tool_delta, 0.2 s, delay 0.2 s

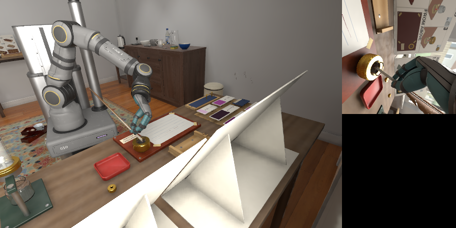R -136 310 509, -54 68 -50, 68 0 -73, 1, tips 12 33 104, 18 47 105, 4 47 105. Base. Camera 1144, -2 45 89, 100 5 0

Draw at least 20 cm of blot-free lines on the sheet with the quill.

R483498465500500500499t501504499i500498500m500499500 B500500500
